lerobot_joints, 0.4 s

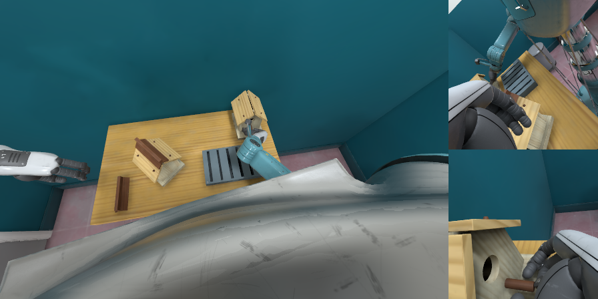R joints -2 11 -25 97 -40 -70 161, 442 -250 42, 82 9 -56, -13 -93 -35, 13, tips 17 27 107, 18 66 108, 6 44 70. L joints 35 81 -42 110 116 -73 -78, 327 338 239, 0 0 -100, 10 99 0, 38, tips 15 -20 124, 21 -73 125, 4 -73 125. Torso joints 417. Base. Camera 95 -18 652, 42 -13 -90, -29 -96 0
{"right_j1.pos": -2.3, "right_j2.pos": 10.7, "right_j3.pos": -25.4, "right_j4.pos": 96.9, "right_j5.pos": -39.9, "right_j6.pos": -70.2, "right_j7.pos": 161.4, "right_grip.pos": 14, "right_thumb_x.pos": 17.3, "right_thumb_y.pos": 26.8, "right_thumb_z.pos": 106.5, "right_index_x.pos": 17.7, "right_index_y.pos": 65.9, "right_index_z.pos": 107.7, "right_middle_x.pos": 6.4, "right_middle_y.pos": 44.1, "right_middle_z.pos": 69.6, "left_j1.pos": 34.9, "left_j2.pos": 81.1, "left_j3.pos": -42.1, "left_j4.pos": 109.8, "left_j5.pos": 115.9, "left_j6.pos": -72.6, "left_j7.pos": -78.2, "left_grip.pos": 39, "left_thumb_x.pos": 15.3, "left_thumb_y.pos": -20.3, "left_thumb_z.pos": 124.3, "left_index_x.pos": 21.1, "left_index_y.pos": -73.1, "left_index_z.pos": 125.4, "left_middle_x.pos": 4.2, "left_middle_y.pos": -73.1, "left_middle_z.pos": 125.2, "t1.pos": 416.7, "forward.pos": 0.0, "left.pos": 0.0, "turn_left.pos": 0.0}

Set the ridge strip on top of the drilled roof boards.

{"right_j1.pos": -4.3, "right_j2.pos": 11.2, "right_j3.pos": -25.3, "right_j4.pos": 100.1, "right_j5.pos": -40.1, "right_j6.pos": -71.3, "right_j7.pos": 160.7, "right_grip.pos": 14, "right_thumb_x.pos": 17.4, "right_thumb_y.pos": 27.0, "right_thumb_z.pos": 106.3, "right_index_x.pos": 17.6, "right_index_y.pos": 65.8, "right_index_z.pos": 107.7, "right_middle_x.pos": 6.4, "right_middle_y.pos": 43.8, "right_middle_z.pos": 73.6, "left_j1.pos": 32.3, "left_j2.pos": 79.6, "left_j3.pos": -43.6, "left_j4.pos": 108.1, "left_j5.pos": 114.1, "left_j6.pos": -70.0, "left_j7.pos": -80.6, "left_grip.pos": 40, "left_thumb_x.pos": 15.3, "left_thumb_y.pos": -20.2, "left_thumb_z.pos": 124.3, "left_index_x.pos": 21.1, "left_index_y.pos": -73.8, "left_index_z.pos": 125.5, "left_middle_x.pos": 4.2, "left_middle_y.pos": -73.1, "left_middle_z.pos": 125.4, "t1.pos": 416.7, "forward.pos": 0.0, "left.pos": 0.0, "turn_left.pos": 0.0}
